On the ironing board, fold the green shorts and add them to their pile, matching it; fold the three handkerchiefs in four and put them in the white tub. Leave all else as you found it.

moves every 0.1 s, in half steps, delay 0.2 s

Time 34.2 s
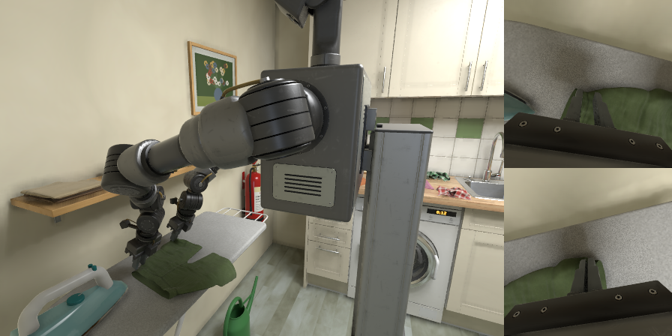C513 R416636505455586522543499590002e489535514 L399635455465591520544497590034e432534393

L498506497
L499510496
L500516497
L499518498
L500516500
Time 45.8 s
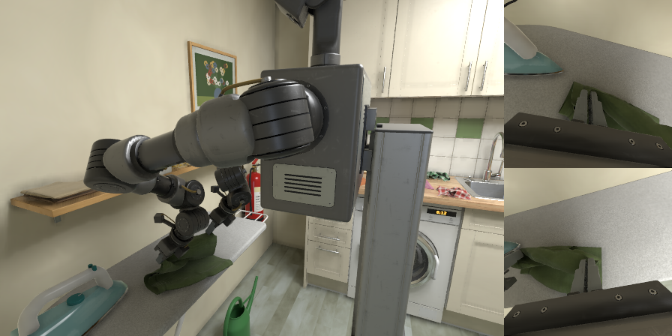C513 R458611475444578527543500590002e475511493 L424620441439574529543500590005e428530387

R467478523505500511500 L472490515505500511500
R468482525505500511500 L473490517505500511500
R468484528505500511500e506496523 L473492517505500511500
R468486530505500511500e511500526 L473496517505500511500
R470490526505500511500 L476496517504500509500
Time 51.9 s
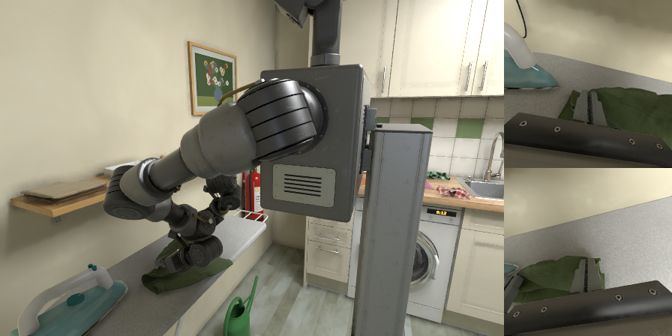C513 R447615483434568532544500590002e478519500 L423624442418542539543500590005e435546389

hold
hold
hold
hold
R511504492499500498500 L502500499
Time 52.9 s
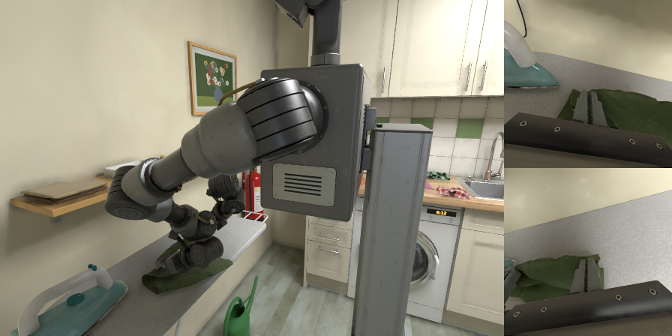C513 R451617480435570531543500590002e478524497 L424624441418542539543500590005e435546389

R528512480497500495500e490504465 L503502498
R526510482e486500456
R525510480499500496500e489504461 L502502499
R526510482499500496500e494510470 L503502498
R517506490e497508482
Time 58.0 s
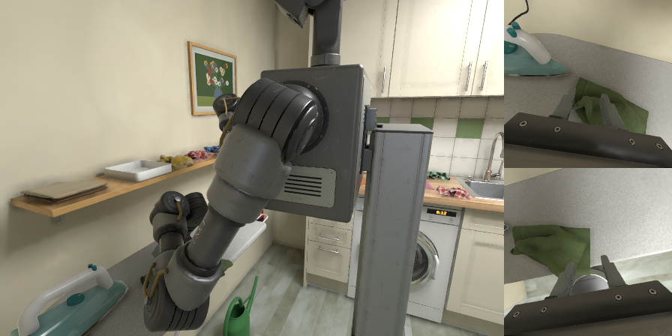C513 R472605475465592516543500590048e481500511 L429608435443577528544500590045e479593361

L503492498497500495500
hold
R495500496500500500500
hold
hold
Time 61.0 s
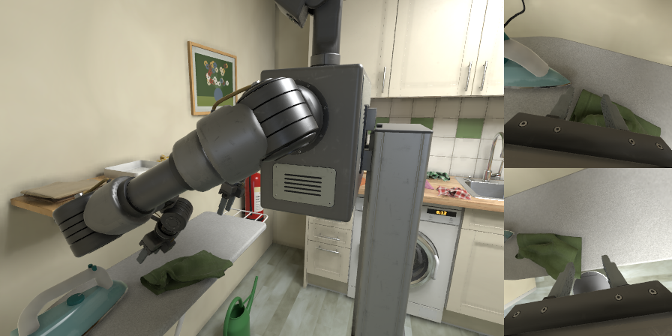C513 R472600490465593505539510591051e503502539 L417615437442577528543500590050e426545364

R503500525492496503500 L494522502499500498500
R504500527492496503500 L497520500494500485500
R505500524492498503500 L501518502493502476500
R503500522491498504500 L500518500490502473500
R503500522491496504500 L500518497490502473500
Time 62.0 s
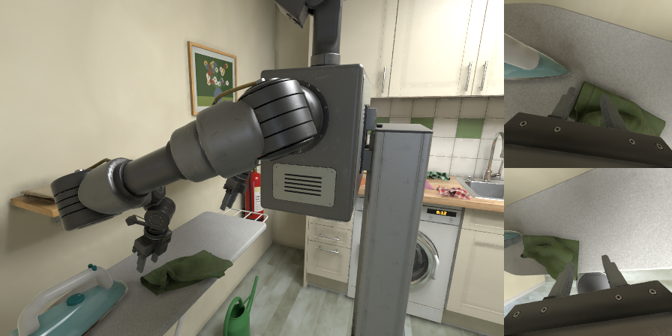C513 R474600501459591492534523591051e531508556 L416624437469593519544497590047e425540367

R503502515492496503500 L509510496490502473500
R503502515492498506500 L511508495490502473500
R504502512493498505500 L507506495492500481500
L503502498
L503500500499500498500
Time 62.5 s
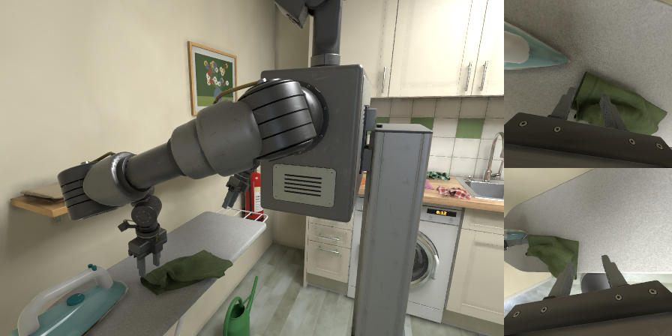C513 R474601505456588484530531590051e542510560 L418627436493599511543493590047e425538372

hold
hold
L499500498
hold
hold
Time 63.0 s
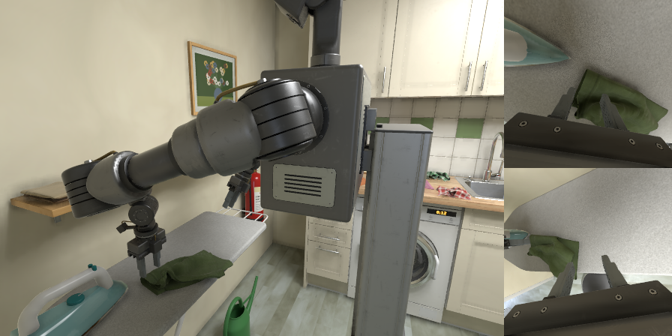C513 R474601506456588483530532590051e542510560 L419628436495599510543493590047e425538373

L502500499
L500500497
hold
hold
L503516498503512498500
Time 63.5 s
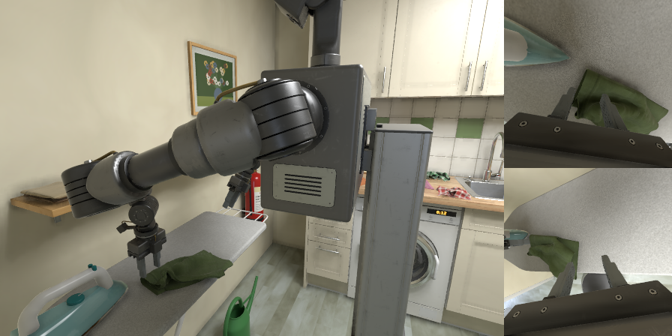C513 R475601506456588483530532590051e542510560 L419628436495599510543493590047e425538372

L508532497507522495500
L508538497507526495500
L503532498508524497500
L500528497506516498500
L502526499
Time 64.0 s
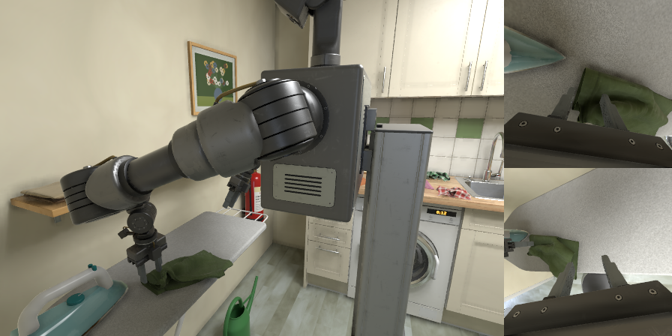C513 R475601506456588483530532590051e542510560 L420634435499599514556489582047e426542370

L503522500
L500518500
L500514500
L500510500
hold
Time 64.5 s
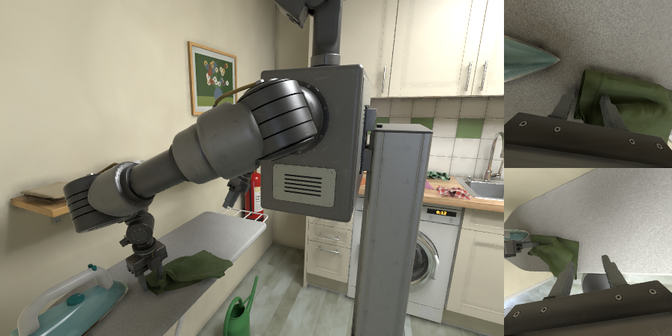C513 R475601506456588483530532590051e542510560 L420640435501599516560487579047e427545370

hold
hold
L501504502500500497496
L502504503503500498491
L506504505505500497500
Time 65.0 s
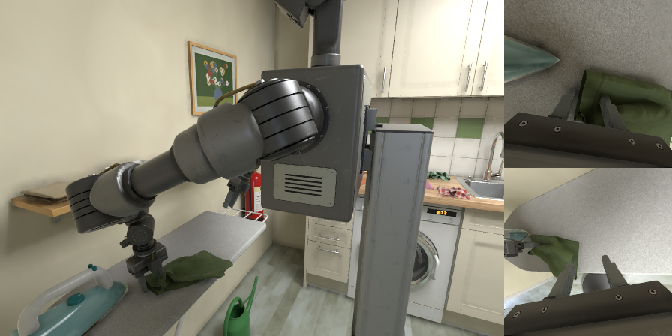C513 R475601506456588483530532590051e542510560 L420640435501599515560487579044e428545370

L507504507505500497494
hold
L507504507505500497493
L509504509
L507504507505500497493
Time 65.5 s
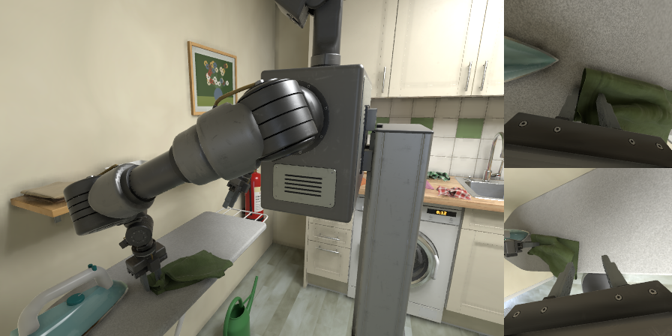C513 R475601506456588483530532590051e542510560 L420640436502598518560484579027e427545369

L509504509
L506502508503500498493
L507502510502502496500
L505502507502500496492
L505500507503500498492
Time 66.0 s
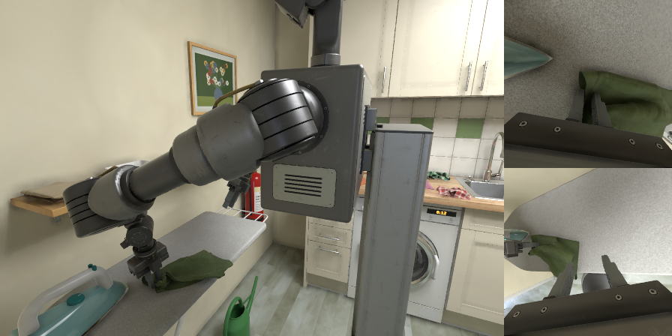C513 R475601506456588483530532590051e542510560 L422640437505598521560481578015e428546369

L503502505
hold
hold
hold
hold
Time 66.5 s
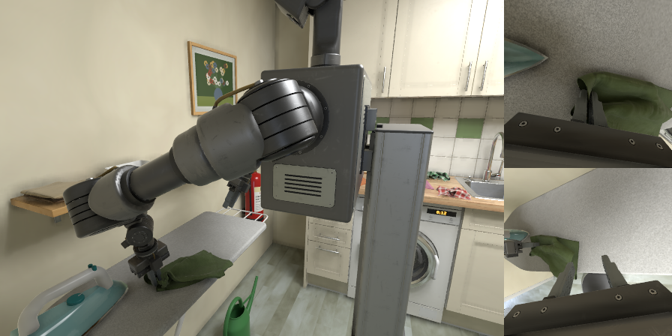C513 R475601506456588483530532590051e542510560 L422640438506597522560479577006e428546369

hold
L503486505500498503500
L506470508498498504500
L508462511497496507500
L508462511
L509460509499498506500
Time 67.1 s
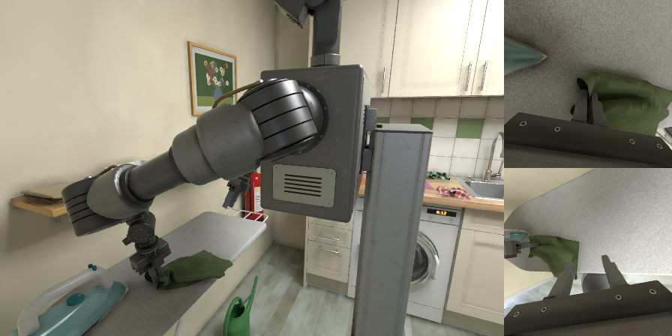C513 R474601506456588483530532590051e542510560 L423636439503598521559481578005e427544369

L506460508499498506500
L507462510497496507500
L507464510
L505476507500498503500
L503492500
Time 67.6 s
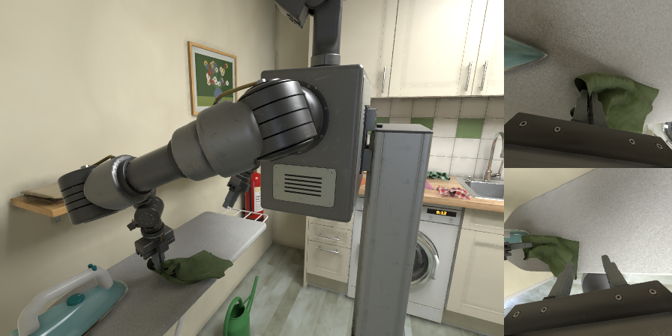C513 R475601506456588483530532590051e542510560 L425626442497598520558486580005e425539371

hold
hold
hold
hold
L503476508498496501500
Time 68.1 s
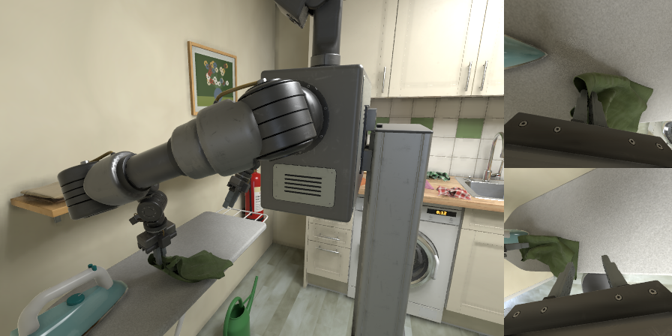C513 R475601506456588483530532590051e542510560 L426624442496598520558486581005e425538371

L508452514497492502500
L507442517496492505500
L509444516496492505500e495454531
L506444515496490505500e493440532
L505448514495490503500e495440531
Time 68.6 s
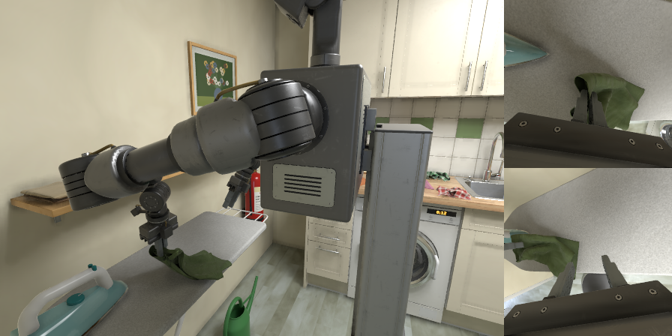C513 R475601506456588483530532590051e542510560 L427614445493598517554489584005e424531376

L505450511497492502500e496440530
R500500500 L504452509498492504500e497438524
L502452506498490504500e500438524
L501454504497490502500e503438525
L500456503498486501500e503444518
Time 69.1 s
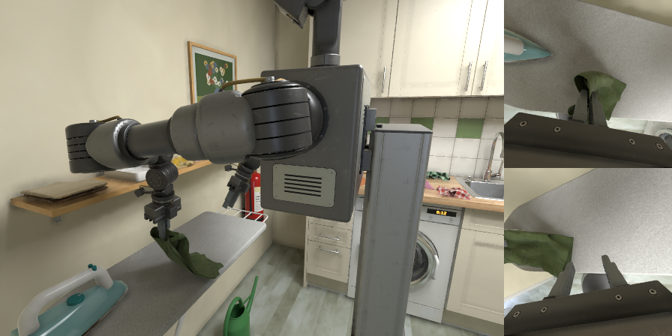C513 R475601506456588483530532590051e542510560 L428601448488598514547493588005e423515383

L498456501501480502500e501448512
L497456500503476500500e505448511
L497456500502476499500e505442507
L496458501502478499500e508446511
L497458502502478499500e510446510
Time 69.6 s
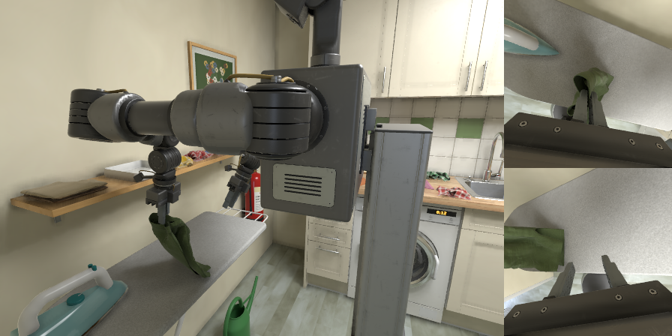C513 R475601506456588483530532590051e542510560 L428589449485598512531493595005e424500386

L495460503503476500500e509448506
L495464503503476500500e508462504
L495466503502478499500e506472501
L496470501502478499500e508472504
L496476501503476500500e510468507
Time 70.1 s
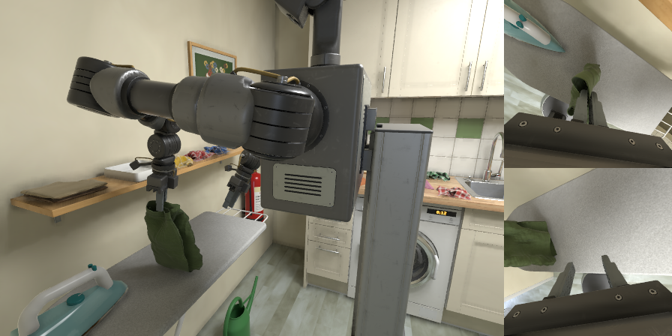C513 R475601506456588483530532590051e542510560 L426579450483598510510491599005e426488388

L495480503503476500500e508474504
L497486502504474499500
L496488501506472498500
L496490501506470498500e502490499
L494490499506470498500e506480501
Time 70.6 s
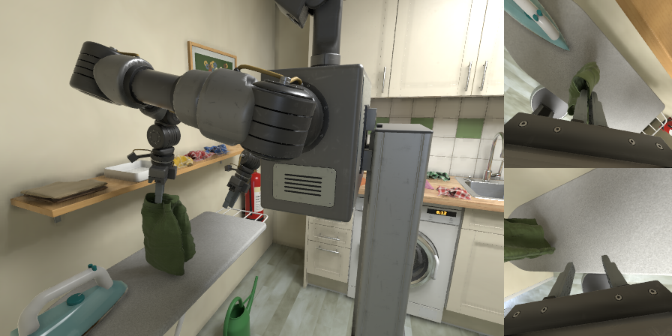C513 R475601506456588483530532590051e542510560 L425573450481598509487488598005e427483389

L496490501508470497500e504484499
L496492501509470499500
L496492501507470500500
L494492499506470498500
L494492499508470497500
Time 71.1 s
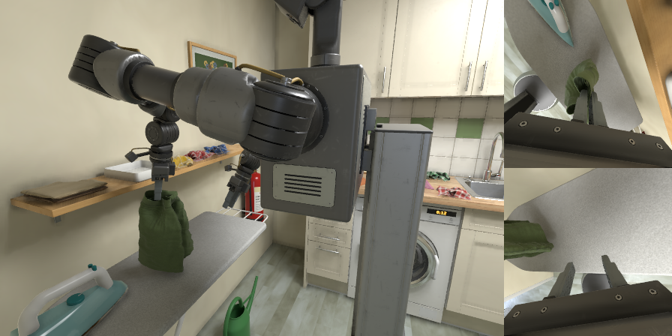C513 R475601506456588483530532590051e542510560 L424571450480597510460482590005e428481388

L494494499508470497500
L494494499506470498495e503490500
L494494499507470500500e507480503
L496494498507470500500
L496496498508470497500
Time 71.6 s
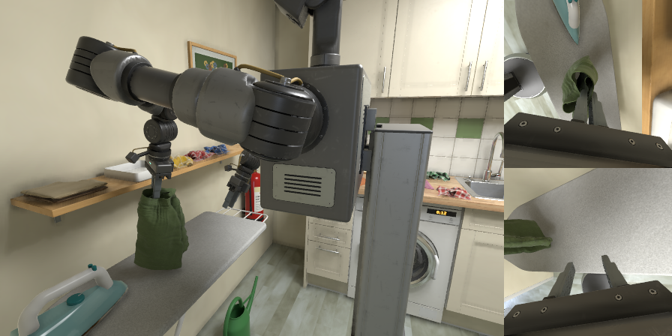C513 R474601506456588483530532590051e542510560 L422569450479597511436478574005e428479388

L494496499508470497500
L493498497508470497500
L493498497506470498500
L496498498506472498500e500500500
L499498498504482499500
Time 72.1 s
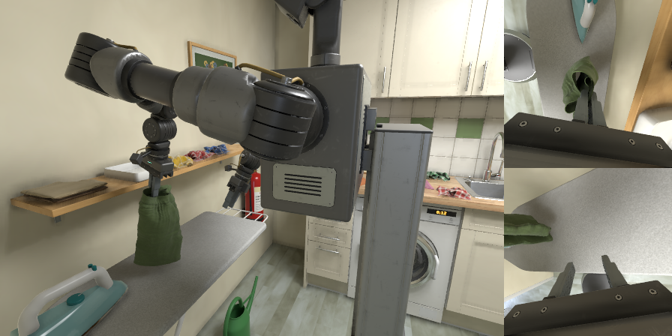C513 R475601506456588483530532590051e542510560 L421568450477597511418475551004e427480386

hold
hold
hold
hold
L500500500
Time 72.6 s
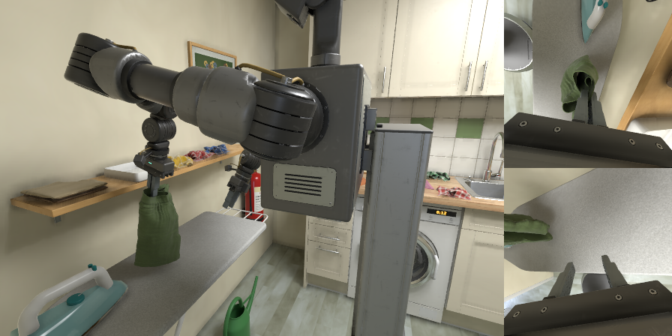C513 R475601506456588483530532590051e542510560 L420568450477597511413474542004e427480386

hold
hold
hold
hold
hold
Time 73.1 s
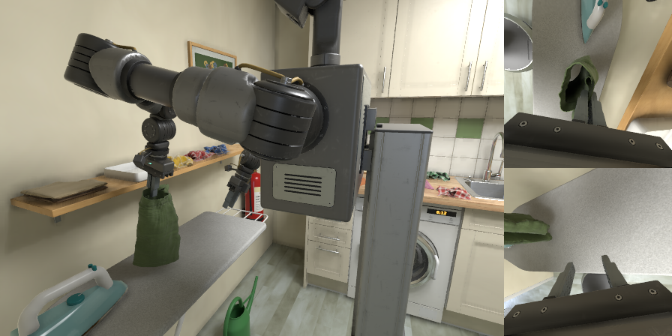C513 R475601506456588483530532590051e542510560 L420568450477597511413474542004e427480386

hold
hold
hold
hold
hold
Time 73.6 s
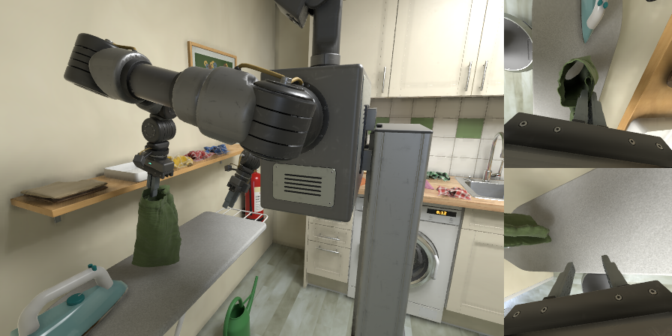C513 R475601506456588483530532590051e542510560 L420568450477597511413474542004e427480386

hold
hold
hold
hold
hold
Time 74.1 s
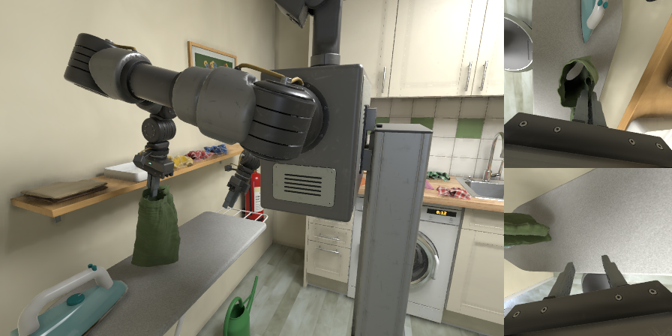C513 R475601506456588483530532590051e542510560 L420568450477597511413474542004e427480386

hold
hold
hold
hold
hold
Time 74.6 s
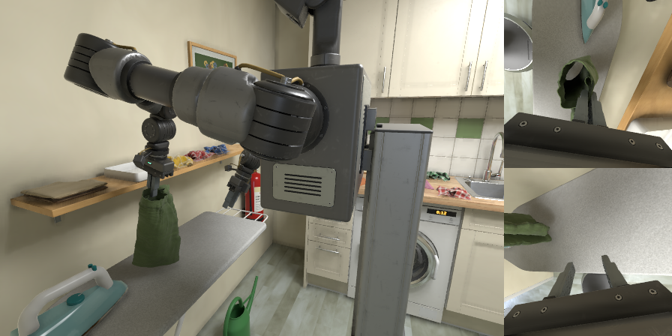C513 R475601506456588483530532590051e542510560 L420568450477597511413474542004e427480386

hold
hold
hold
hold
hold
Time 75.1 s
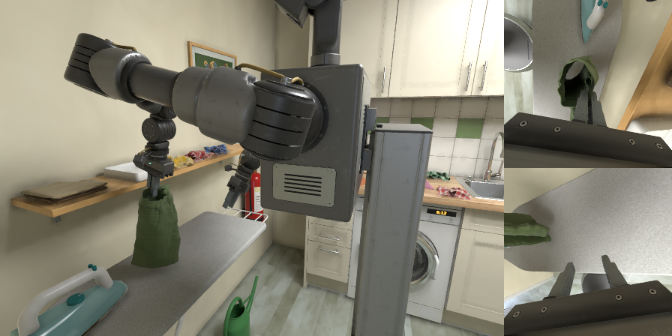C513 R475601506456588483530532590051e542510560 L420568450477597511413474542004e427480386

hold
hold
hold
hold
hold
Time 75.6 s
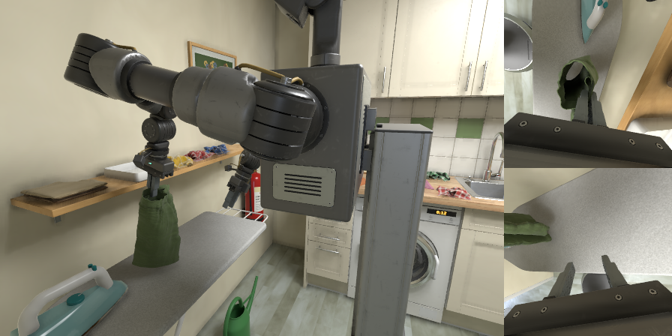C513 R475601506456588483530532590051e542510560 L420568450477597511413474542004e427480386

hold
hold
hold
hold
hold
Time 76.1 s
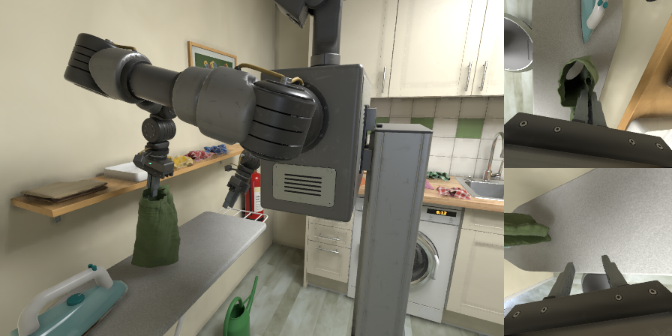C513 R475601506456588483530532590051e542510560 L420568450477597511413474542004e427480386

L503514498501492502500
L509528496502484503500
L511534495502480506500
L513534494502480506500
L514534492501482504500e509510523
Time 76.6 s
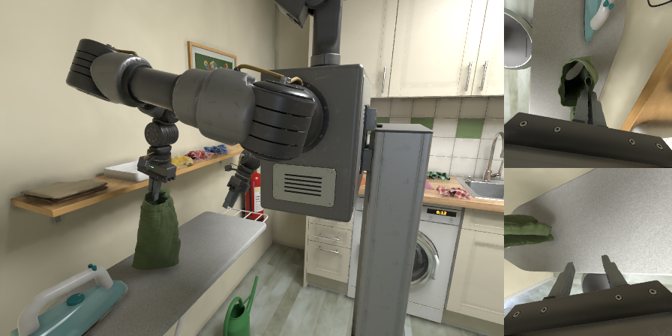C513 R475601506456588483530532590051e542510560 L422573449473596510410472533004e427484389

L516532491502482503500e513500525
L519530492502490503500e509500516
L522530489
L524532488
L524532485501502502500
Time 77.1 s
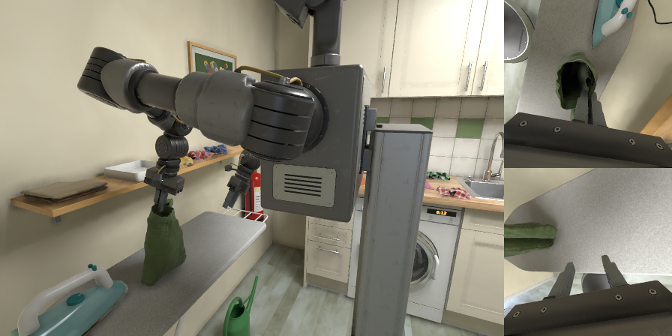C513 R475601506456588483530532590051e542510560 L426582447469595507408468523004e429486393

L528532485
L531530485501502502500
L533530484500502503500
L530530484500502503500
L531528485
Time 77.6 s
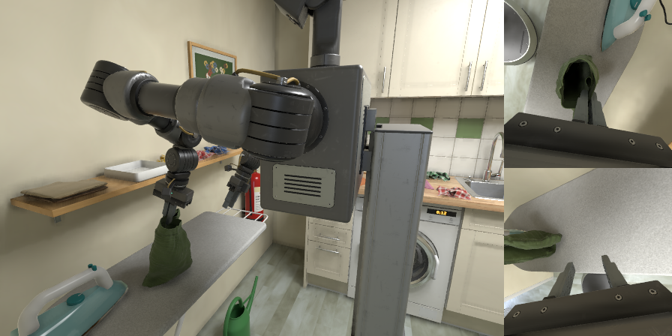C513 R475601506456588483530532590051e542510560 L434591443468594509409467524004e429492395

L531526485501502502500
L530524484501504502500
L530524484500506500500
L530524484500508500500
L531522485500508500500
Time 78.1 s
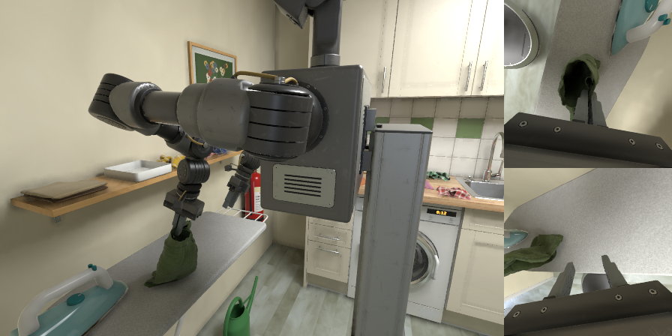C513 R475601506456588483530532590051e542510560 L442598439467594510410466527004e430498398

L531522485500508500500e508516514
L531520485500508500500e509512516
L530520484500508500500
L531520485500508500500
L533520484500508500500
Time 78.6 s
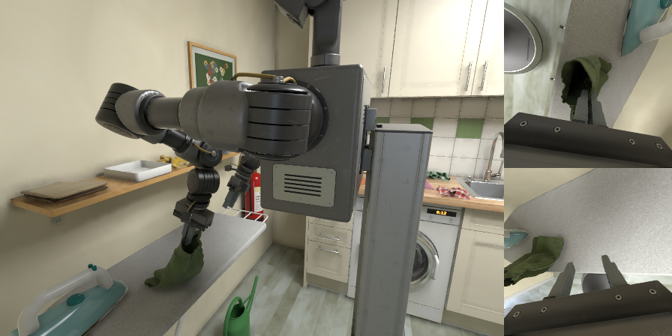C513 R475601506456588483530532590051e542510560 L450604435468594512412466534004e431503401

L532516482500508500500
L532516482500508500500
L531514485500506500500
L519508492500504500500
L508502497
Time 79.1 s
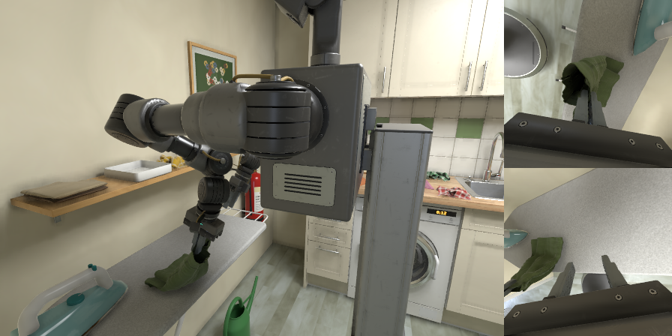C513 R475601506456588483530532590051e542510560 L459608431469594514415466540004e434508405

hold
hold
hold
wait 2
L483482507499496498500
L467464516499490496500
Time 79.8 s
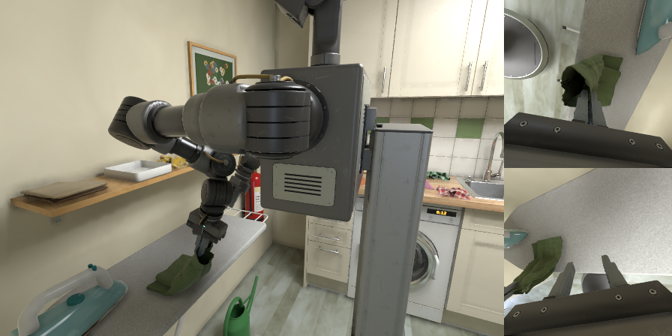C513 R475601506456588483530532590051e542510560 L460609431469594515415466541004e434509406

L462456519499488496500
L462458519499490496500
L465458520499490496500
L467458519499488496500
L466460517498488497500e493462483
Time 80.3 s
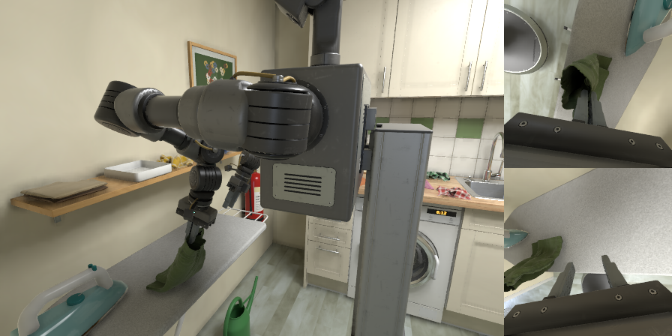C513 R475601506456588483530532590051e542510560 L450598436471595511411469533004e430499399

L467462519498490497500e499462488
L468464518499488496500
L470466516499488496500
L470464516501482494500
L470468514504478492500
